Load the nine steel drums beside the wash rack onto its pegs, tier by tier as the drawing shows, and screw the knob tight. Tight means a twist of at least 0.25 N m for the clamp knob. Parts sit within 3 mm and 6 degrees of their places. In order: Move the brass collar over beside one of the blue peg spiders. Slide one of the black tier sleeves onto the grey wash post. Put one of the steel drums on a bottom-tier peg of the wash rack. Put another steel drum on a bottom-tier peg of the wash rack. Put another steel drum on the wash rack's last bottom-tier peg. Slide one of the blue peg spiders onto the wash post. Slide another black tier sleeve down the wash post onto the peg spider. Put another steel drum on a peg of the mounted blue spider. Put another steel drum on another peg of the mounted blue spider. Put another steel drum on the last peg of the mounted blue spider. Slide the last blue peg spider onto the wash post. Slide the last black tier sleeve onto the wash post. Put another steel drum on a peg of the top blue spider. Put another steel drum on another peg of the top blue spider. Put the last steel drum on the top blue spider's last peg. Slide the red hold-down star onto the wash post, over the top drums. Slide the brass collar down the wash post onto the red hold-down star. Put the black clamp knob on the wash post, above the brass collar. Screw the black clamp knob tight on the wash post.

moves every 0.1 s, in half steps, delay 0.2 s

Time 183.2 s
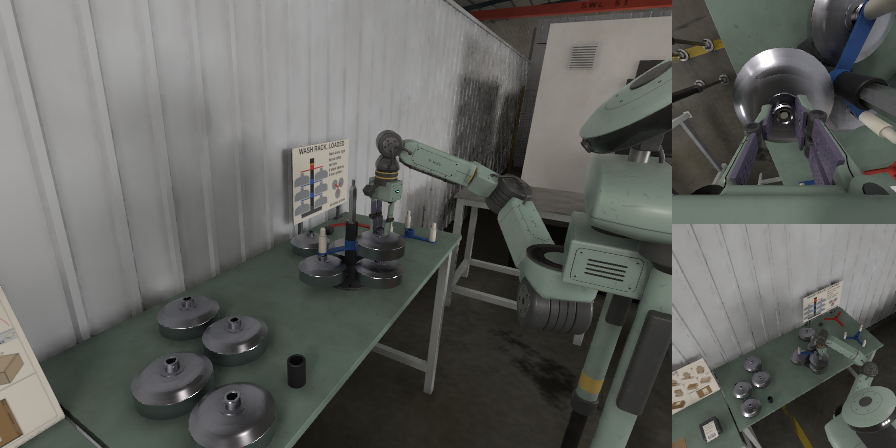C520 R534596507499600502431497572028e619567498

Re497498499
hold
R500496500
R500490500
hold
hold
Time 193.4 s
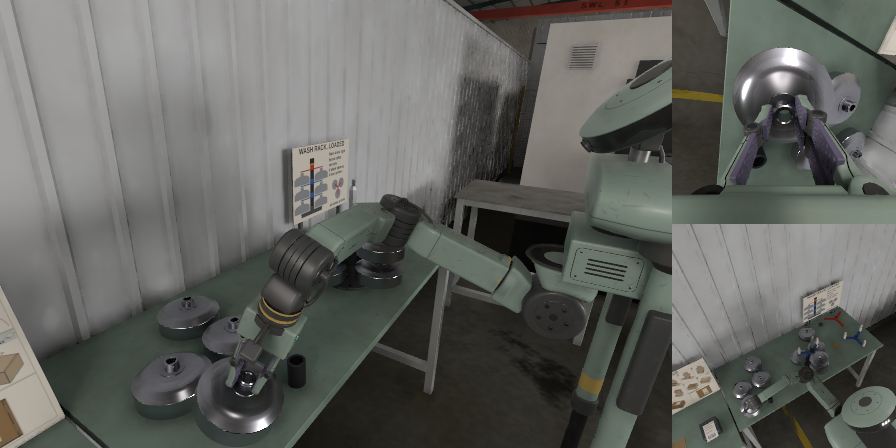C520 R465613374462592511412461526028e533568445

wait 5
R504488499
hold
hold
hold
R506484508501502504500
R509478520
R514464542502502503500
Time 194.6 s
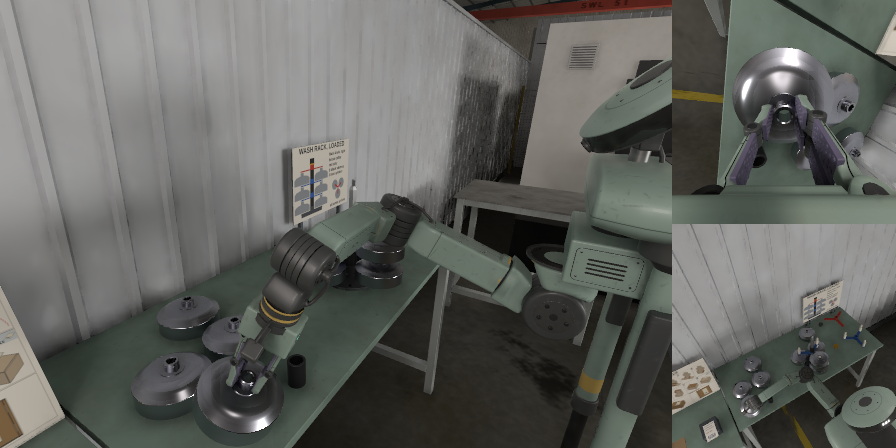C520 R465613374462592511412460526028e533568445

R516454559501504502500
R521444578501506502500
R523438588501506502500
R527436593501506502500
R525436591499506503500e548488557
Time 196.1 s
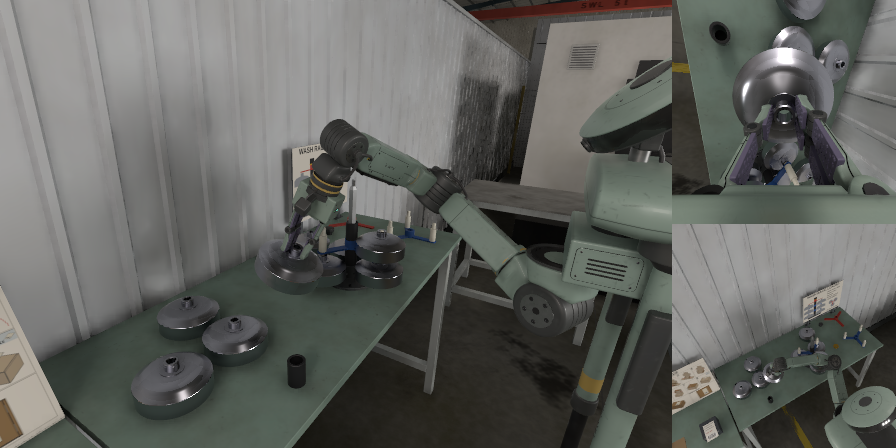C520 R480579437463591517417459537028e566559481

R529478604501506502500e553510532
R527482605501508502500e553510529
R529486604
R529490604502506503500
R529490604502508503500
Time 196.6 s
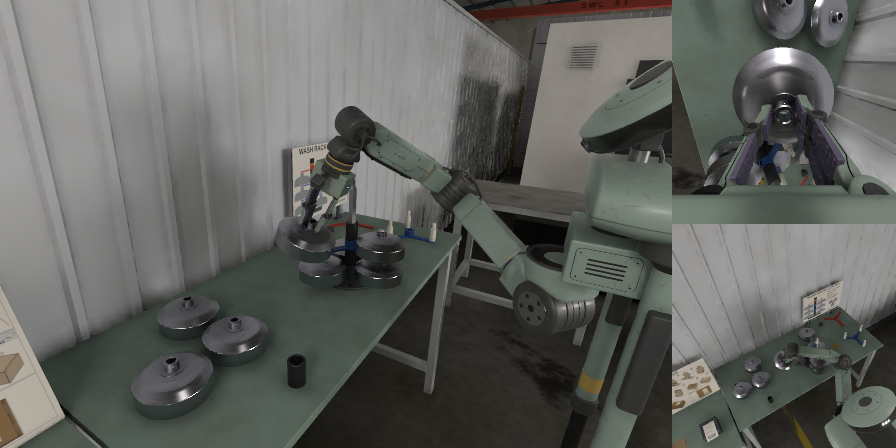C520 R487575465464591518419459542028e580562490

R529490604501508502500
R527494600501506502500
R520502588501506502500
R511518567
R503530544
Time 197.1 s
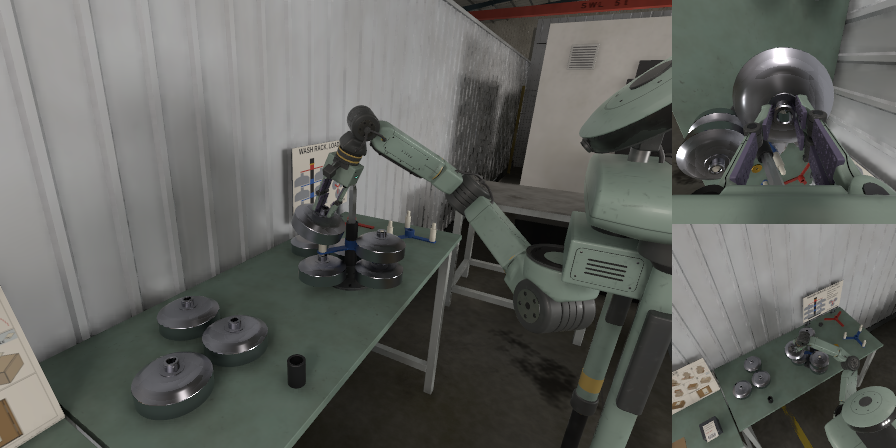C520 R494575493465591520421459546028e591566496

R498528523
R498516508
R500502500502500503500
hold
hold
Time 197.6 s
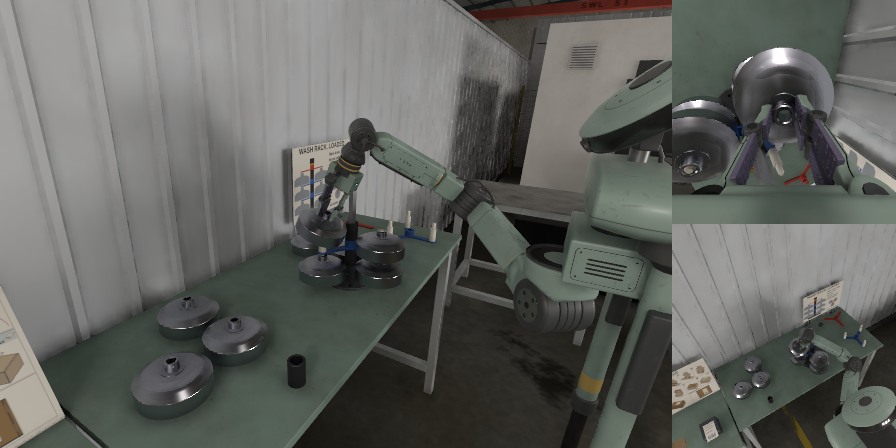C520 R495584505465591521422459548028e595572499

hold
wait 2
R502492499500500500500
R501496502499500498500
R499502506498500497500
R498508508496500493500
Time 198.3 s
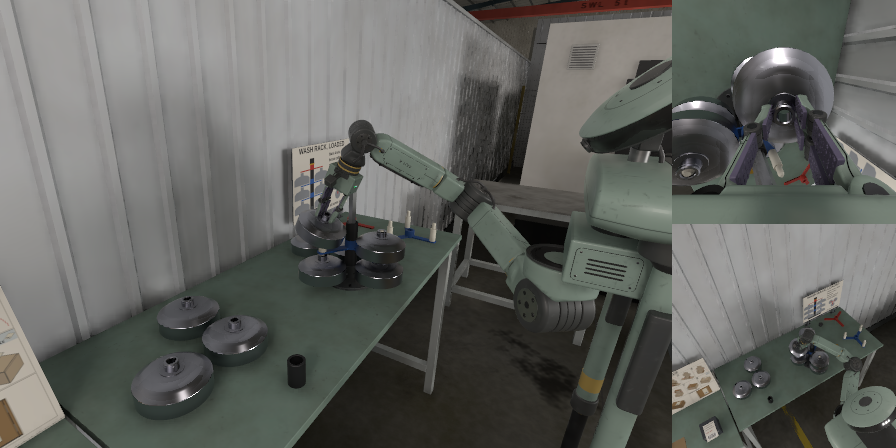C520 R494584505465591521422459548028e595572499

R498510508495500489500
R498508508494500487500
R496502505492500488500
R497500502492500488500
R496498501494500487500
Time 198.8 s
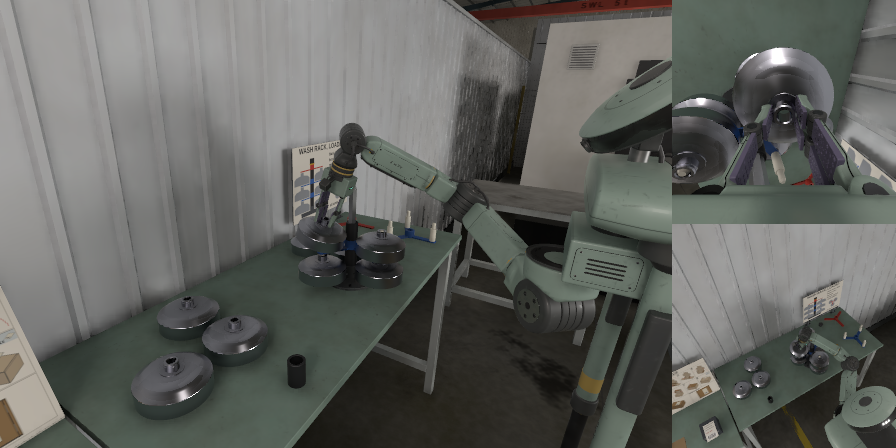C520 R493589507474595516419470550028e589572498

R497498499494500487500
R498498501492500488500
R497502502492500488500
R498506501494500487500e473490485
R500506500496500491500e478488488
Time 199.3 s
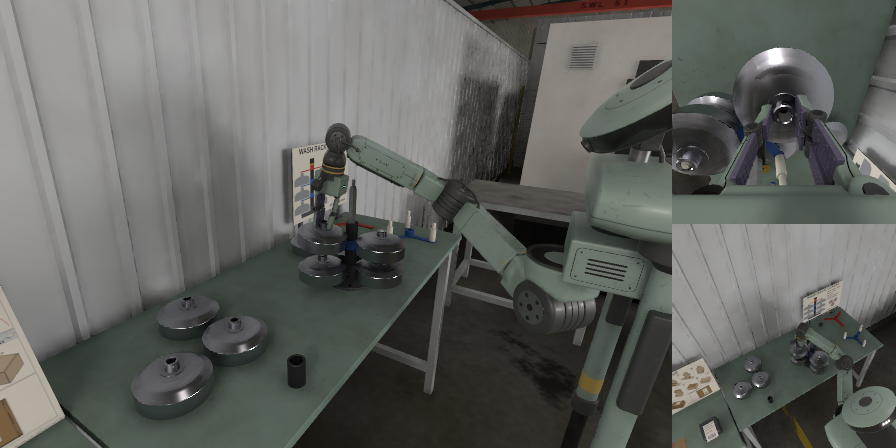C520 R492591508487599508416485551028e581571495

R500506500494500492500e483494490
R500506500494500492500e481498489
R500504500497500492500e484500491
R502500499e491500497
Re494500499
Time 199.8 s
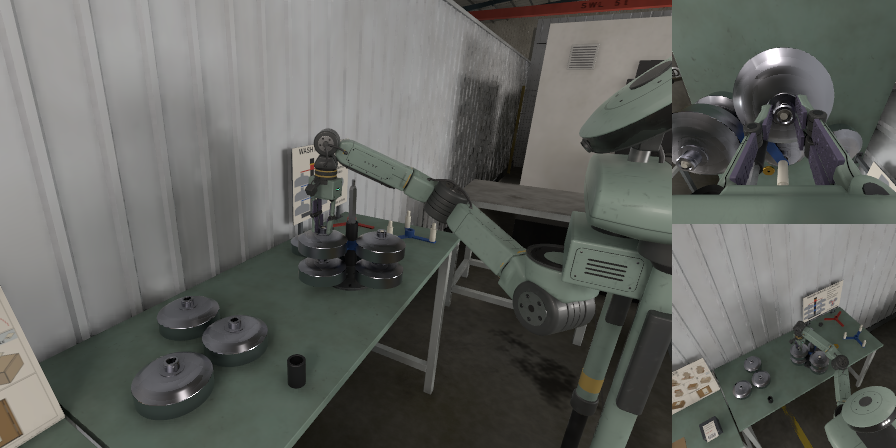C520 R491595508497600502415496552028e574571492

hold
hold
R500490500501500502500
hold
hold
hold
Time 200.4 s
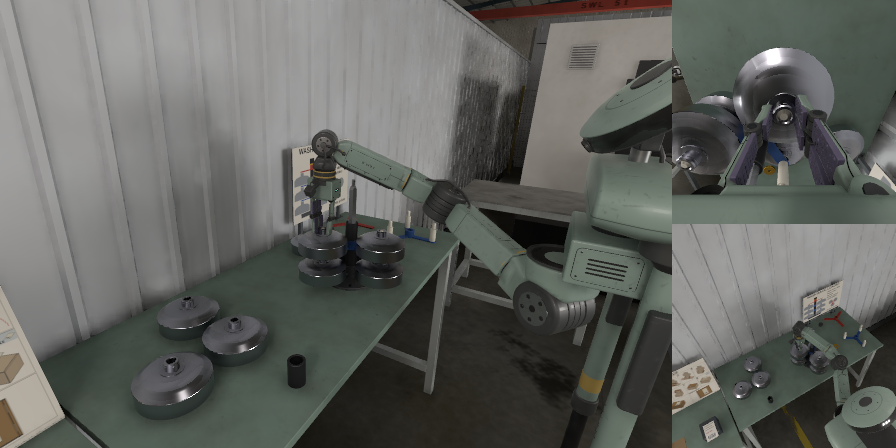C520 R491596508498600502415498552028e574571491

R502490499501500502500
hold
hold
hold
R500490500500500500520
R500498500499500498500
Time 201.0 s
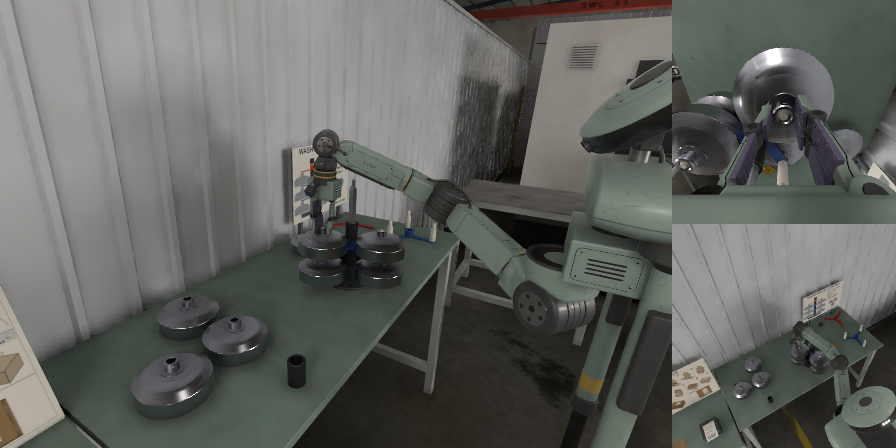C520 R491596508498600502415497552028e574571492

hold
R500508500
hold
hold
hold
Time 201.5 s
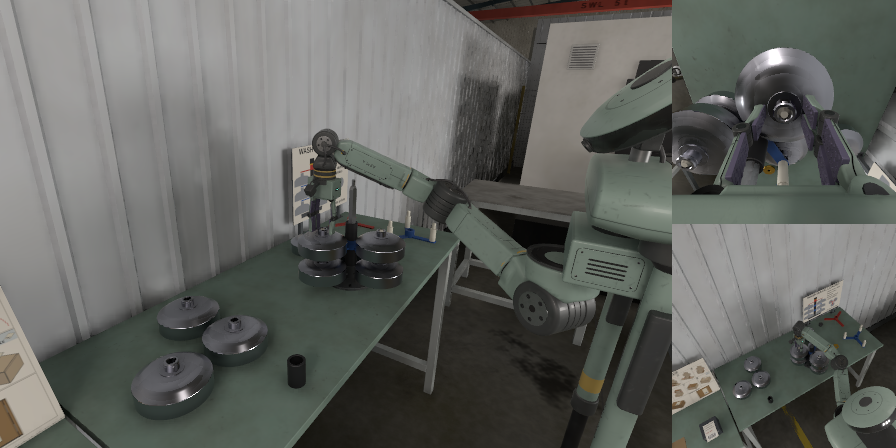C520 R491596508498600502414498552047e574570491

R500494500498500497500
R500484500497502495500
R496470493
R490460482500504500500
R475472459500512500500
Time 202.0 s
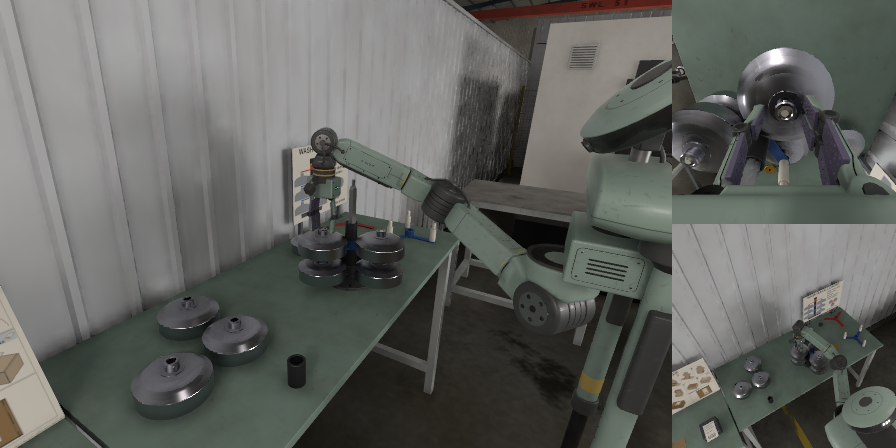C520 R491594508500600500415500552048e572570490

R459500436500520500500
R442524414500526500500
R431534397500530500500
R428534389500532500500
R431534390500534500500
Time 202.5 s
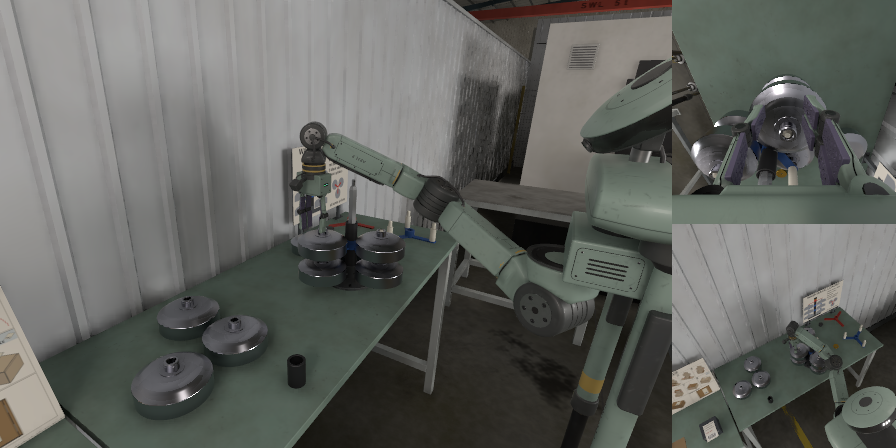C520 R483591495500600500423500563048e565567485

R429534391501534502500
R430534393499532503500
R429534391498532501500
R429534391500532500500
R428534389501532502500
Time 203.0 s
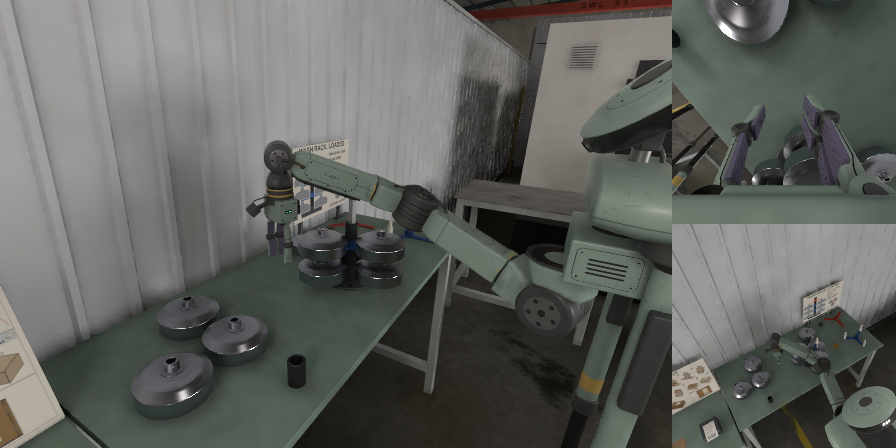C520 R464600466500600500445500584048e549570472

R431532397501532502500
R441534412498528501500
R455538434499520503500
R473538460501512502500
R488534482
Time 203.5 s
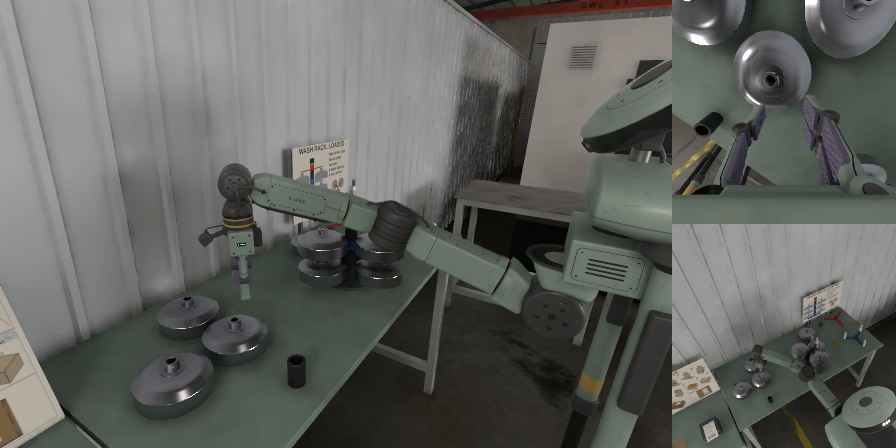C520 R446609438501600500471500596048e532574449

R495526496
hold
hold
hold
hold
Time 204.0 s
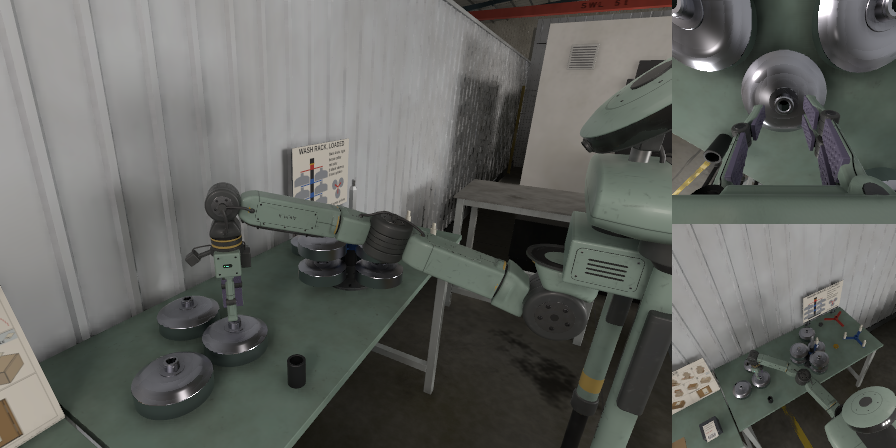C520 R443617433501600500476500597048e529578445

R500500500
hold
hold
R500502500
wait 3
R500508500
R500518500498502501500
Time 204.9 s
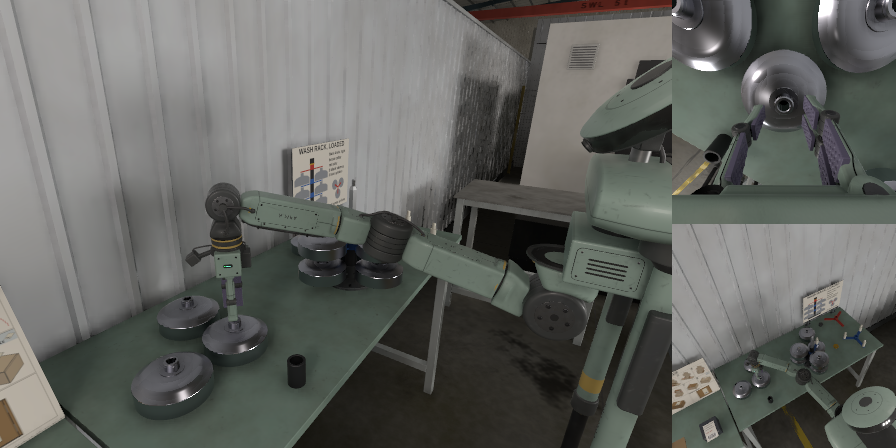C520 R443617433500600500476500597048e529578445

R500530500
R500536500
R501532502
R501522502
R502510499
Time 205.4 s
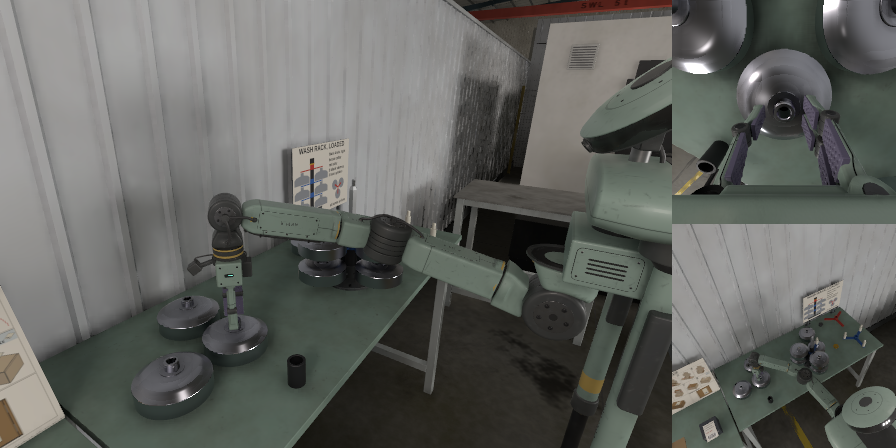C520 R443623433500600500477500597048e530581448

hold
R500500500
R500500500500500500467
R500500500
hold
hold
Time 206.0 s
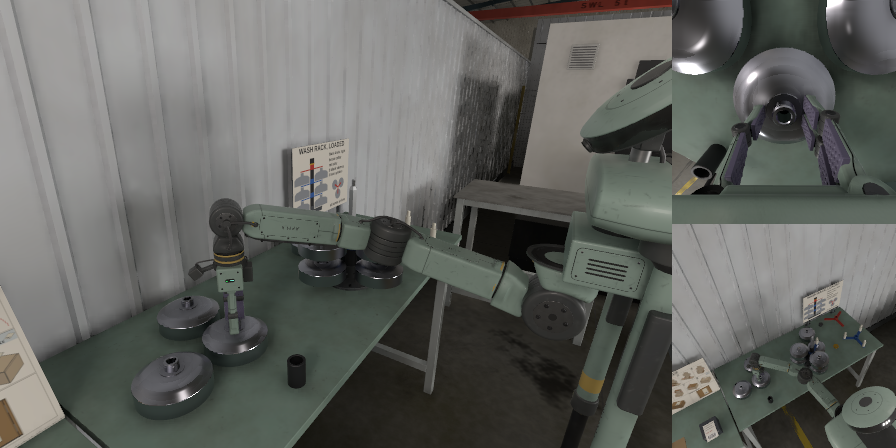C520 R443626433500600500477500597048e530582450

hold
hold
hold
hold
R500502500500498500500
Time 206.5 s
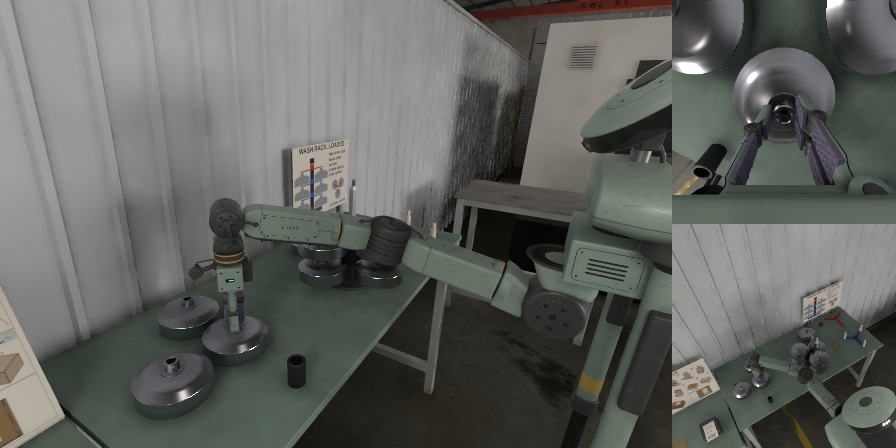C520 R443626433500600500477500597028e530582450

R500502500500486500500
R500502500500470500500
R500502500500462500500
R500500500500466500500
R500500500503478501500
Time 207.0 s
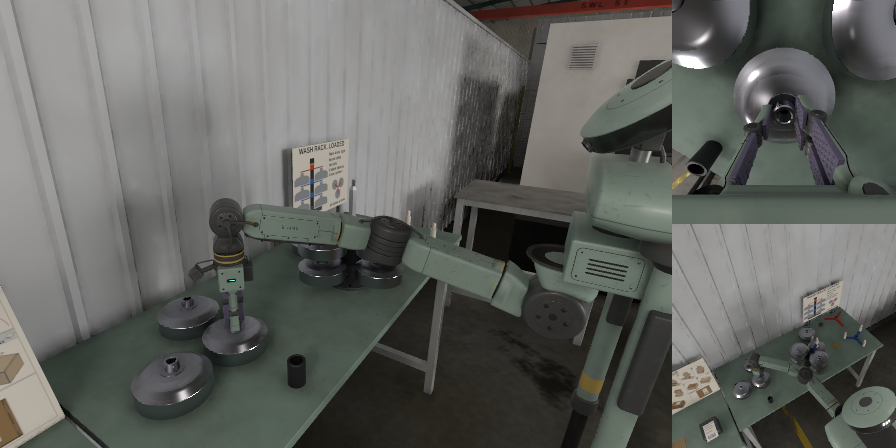C520 R443626433500600500468500595028e530582450

R502496496505490504500
R504492492512496507500
R507484486518498509500
R509478482526500514500
R512476478530500516500
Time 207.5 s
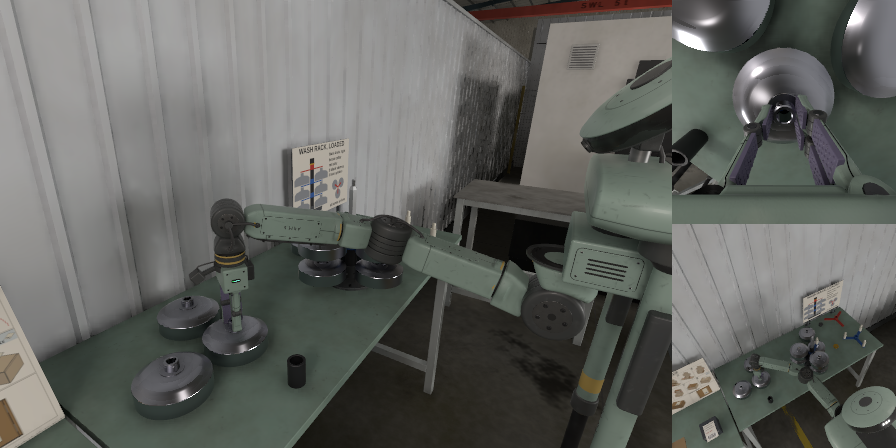C520 R443625433498600503453496588028e531582451

R512476475530498516500
R512478475529498514500e505478497
R510480479523500513500
R509480484517500510500
R506472491512500507500
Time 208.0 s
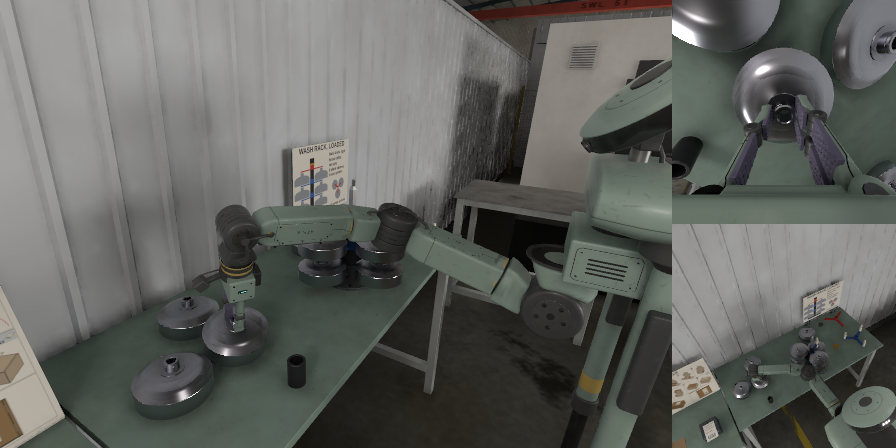C520 R446621427485595527455469584028e534575454

R504462495
R503458498
R502454496
R501466497
hold
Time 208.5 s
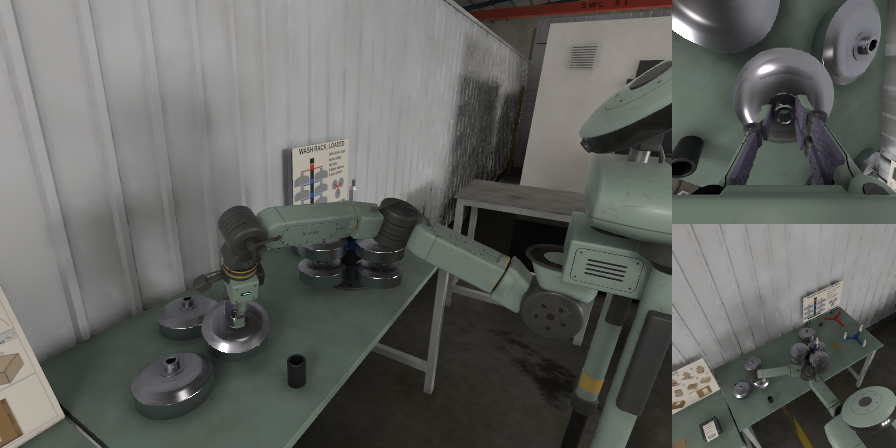C520 R447616425481592535456461581028e534572452

hold
R503490501504500502500
hold
hold
hold
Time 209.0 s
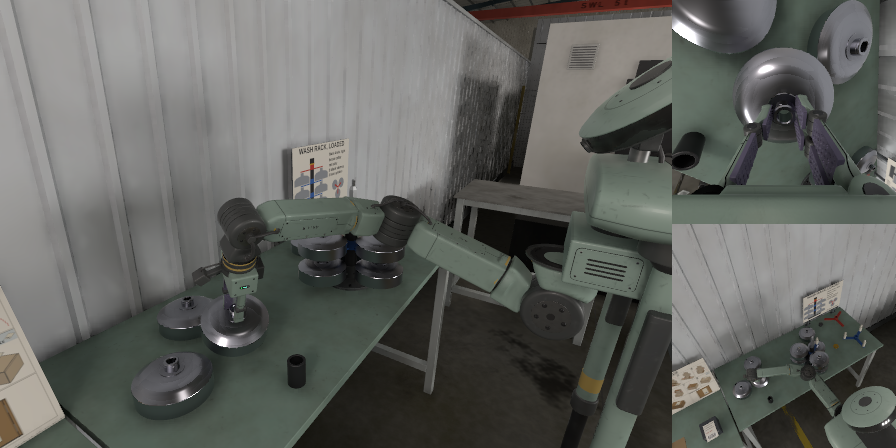C520 R447613425481592535456460581028e534571451

hold
hold
hold
R503488498
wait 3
R506482508
R506472520
R507456539
R510442554
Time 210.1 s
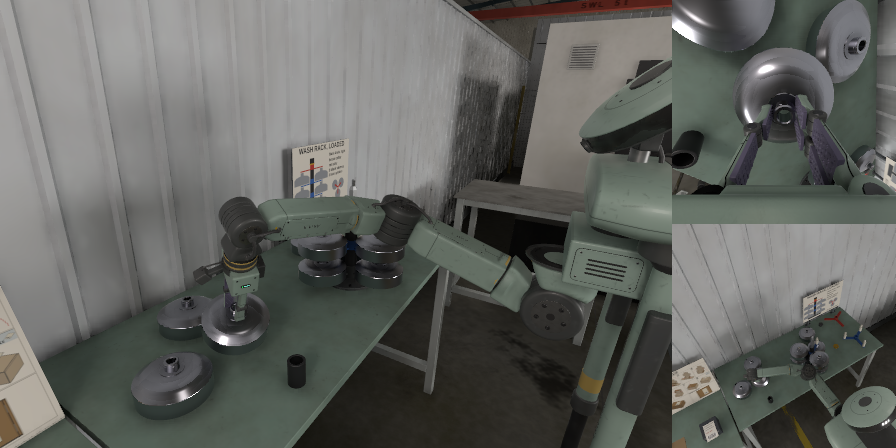C520 R447612426481592535456460580028e535570452

R512428574
R514422582
R514420585
R513420583
R511418584
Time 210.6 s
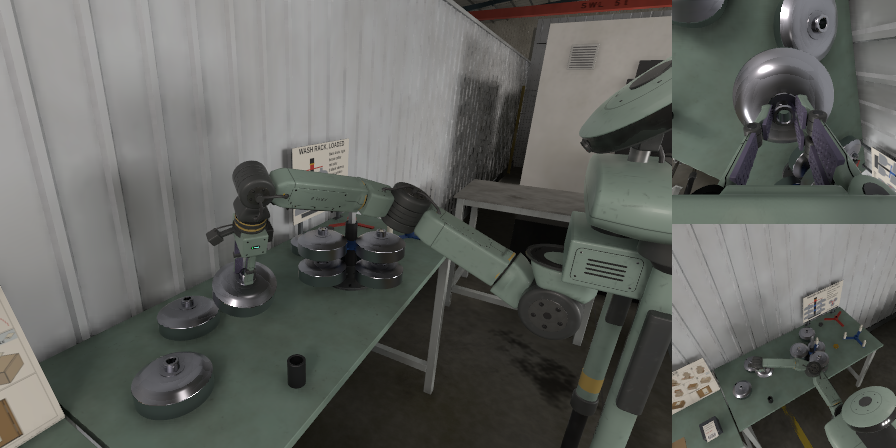C520 R449600441481592535456460580028e541565458

R514420585
R516422588
R518426587
R523428591
R529436589
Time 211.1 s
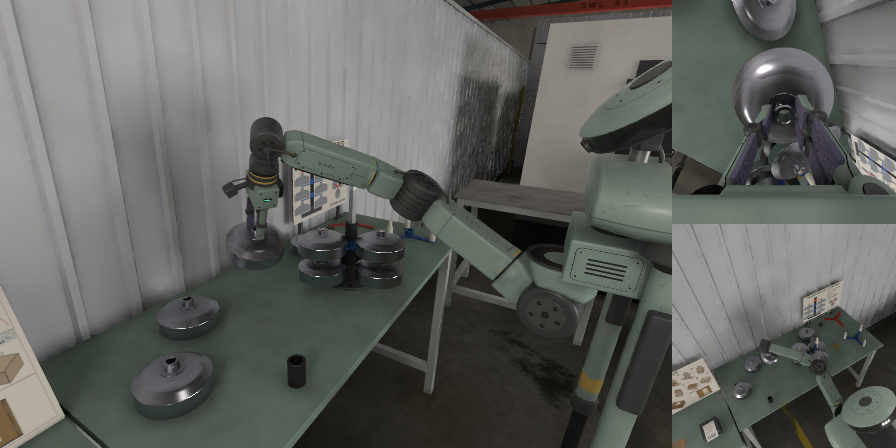C520 R452582464481592535456460580028e546558461

R535444592
R539452597
R543462596
R550468596504502502500
R555474596
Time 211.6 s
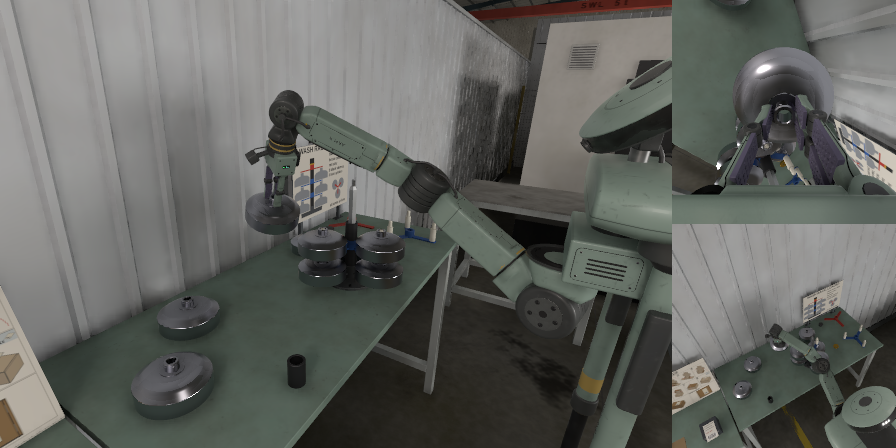C520 R460567492481592535456460580028e552553463

R557482592
R559488591
R564490592
R568492589
R573494583
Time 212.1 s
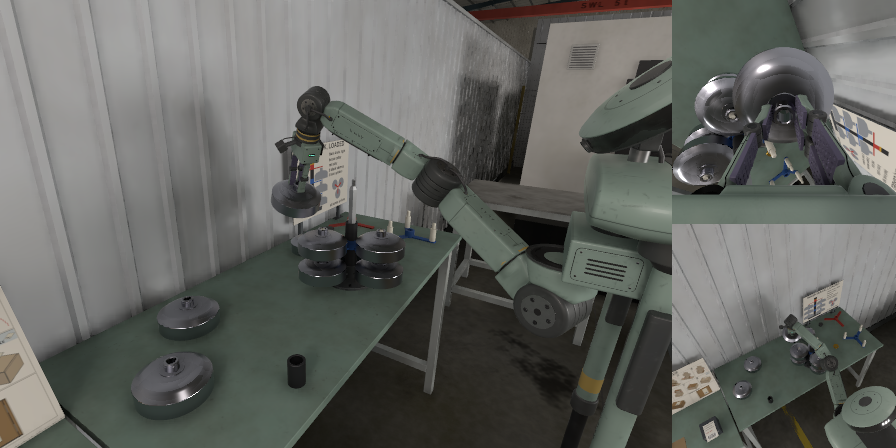C520 R475565518480591536457459580028e562553473

R578498573
R587502564
R595510547
R599516529e607516548
R601524514e611522543
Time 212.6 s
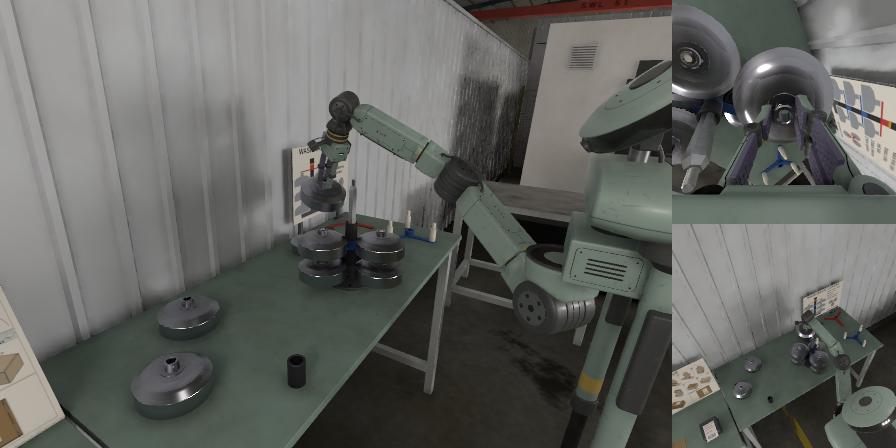C520 R495567539480591536457459580028e578554485

R590528504e602520530
R564540498e579520521
R535544498e552522516
R509536499e522518512
R499522498e506510506
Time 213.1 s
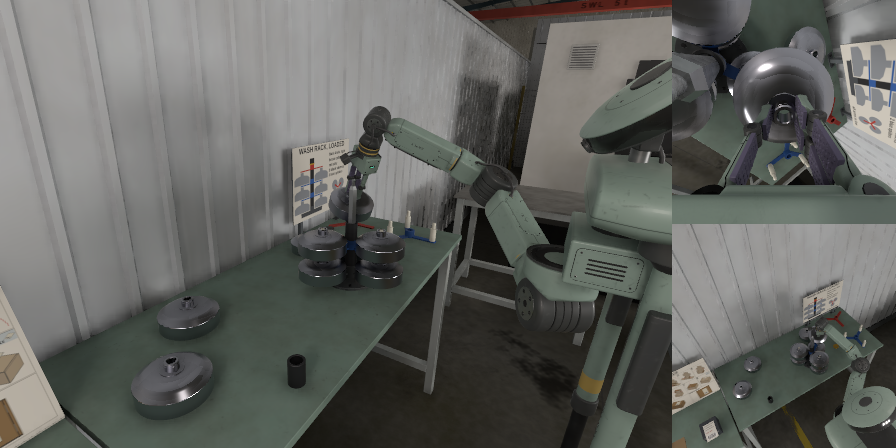C520 R517578542480591536457459580028e606560495

R499504496e503502501
Re502498499
hold
hold
hold
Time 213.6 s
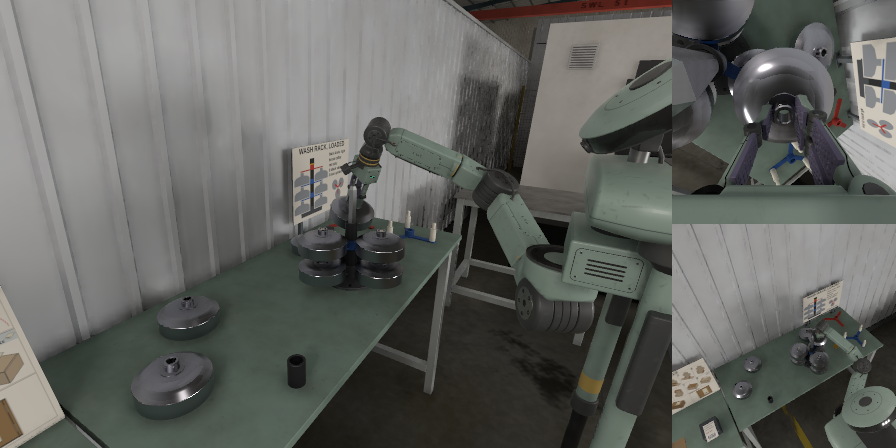C520 R517584543481591536457459581028e609563497

hold
R501492497500500500500
R499496498
R496502498496498498500
R494506499492498496500
R493508500489500495500
R494506502489500495500
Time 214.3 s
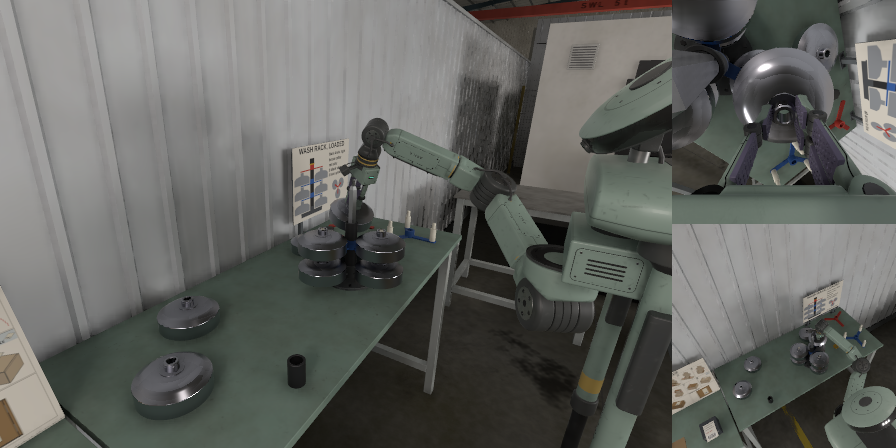C520 R516586543482593532455463582028e607564497

R497502502488500493500
R499498503488500493500
R499498503488500493500
R499498503487500492500
R499498503487500492500
